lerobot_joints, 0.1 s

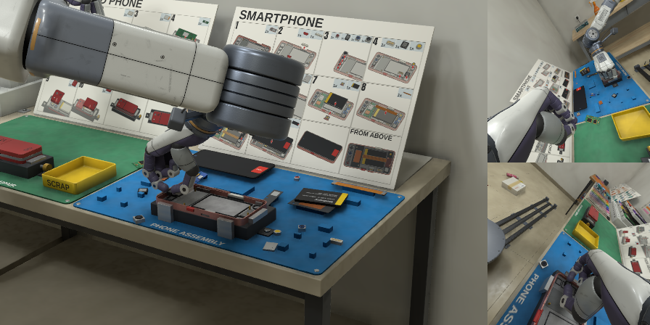R joints 47 66 -66 98 104 -54 -61, 475 -286 31, 0 0 -100, 23 97 0, 1, tips 17 35 106, 19 56 107, 7 45 65, -10 43 57, -22 41 52. L joints 75 5 -48 44 -88 81 123, 664 -38 227, -5 -20 -98, -3 98 -20, 0, tips 14 -39 123, 21 -48 125, 4 -49 124, -12 -51 122, -28 -53 110. Torso joints 725. Base. Camera -652 -806 561, 88 31 -36, 32 -95 -1
{"right_j1.pos": 47.3, "right_j2.pos": 66.4, "right_j3.pos": -66.0, "right_j4.pos": 97.9, "right_j5.pos": 104.4, "right_j6.pos": -54.1, "right_j7.pos": -61.0, "right_grip.pos": 1, "right_thumb_x.pos": 17.4, "right_thumb_y.pos": 34.5, "right_thumb_z.pos": 106.1, "right_index_x.pos": 18.7, "right_index_y.pos": 55.7, "right_index_z.pos": 107.3, "right_middle_x.pos": 6.6, "right_middle_y.pos": 44.7, "right_middle_z.pos": 64.9, "right_ring_x.pos": -10.0, "right_ring_y.pos": 42.6, "right_ring_z.pos": 57.3, "right_little_x.pos": -21.5, "right_little_y.pos": 41.3, "right_little_z.pos": 52.4, "left_j1.pos": 75.3, "left_j2.pos": 4.5, "left_j3.pos": -48.1, "left_j4.pos": 43.5, "left_j5.pos": -87.8, "left_j6.pos": 81.1, "left_j7.pos": 122.6, "left_grip.pos": 0, "left_thumb_x.pos": 13.7, "left_thumb_y.pos": -39.0, "left_thumb_z.pos": 123.3, "left_index_x.pos": 21.4, "left_index_y.pos": -48.1, "left_index_z.pos": 124.8, "left_middle_x.pos": 4.2, "left_middle_y.pos": -49.0, "left_middle_z.pos": 124.3, "left_ring_x.pos": -12.4, "left_ring_y.pos": -50.9, "left_ring_z.pos": 121.8, "left_little_x.pos": -27.9, "left_little_y.pos": -52.5, "left_little_z.pos": 109.6, "t1.pos": 725.4, "forward.pos": 0.0, "left.pos": 0.0, "turn_left.pos": 0.0}

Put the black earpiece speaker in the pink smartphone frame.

{"right_j1.pos": 47.7, "right_j2.pos": 66.8, "right_j3.pos": -65.7, "right_j4.pos": 98.4, "right_j5.pos": 104.4, "right_j6.pos": -54.6, "right_j7.pos": -60.4, "right_grip.pos": 5, "right_thumb_x.pos": 17.4, "right_thumb_y.pos": 31.5, "right_thumb_z.pos": 106.1, "right_index_x.pos": 18.7, "right_index_y.pos": 57.8, "right_index_z.pos": 107.3, "right_middle_x.pos": 6.6, "right_middle_y.pos": 44.7, "right_middle_z.pos": 64.8, "right_ring_x.pos": -10.1, "right_ring_y.pos": 42.8, "right_ring_z.pos": 57.2, "right_little_x.pos": -21.2, "right_little_y.pos": 41.3, "right_little_z.pos": 52.4, "left_j1.pos": 75.2, "left_j2.pos": 4.6, "left_j3.pos": -48.1, "left_j4.pos": 43.6, "left_j5.pos": -87.8, "left_j6.pos": 81.1, "left_j7.pos": 122.6, "left_grip.pos": 0, "left_thumb_x.pos": 14.1, "left_thumb_y.pos": -42.4, "left_thumb_z.pos": 122.3, "left_index_x.pos": 22.1, "left_index_y.pos": -50.2, "left_index_z.pos": 124.8, "left_middle_x.pos": 4.2, "left_middle_y.pos": -48.7, "left_middle_z.pos": 124.2, "left_ring_x.pos": -12.4, "left_ring_y.pos": -50.8, "left_ring_z.pos": 121.8, "left_little_x.pos": -27.8, "left_little_y.pos": -52.5, "left_little_z.pos": 109.6, "t1.pos": 725.4, "forward.pos": 0.1, "left.pos": 0.2, "turn_left.pos": 0.0}
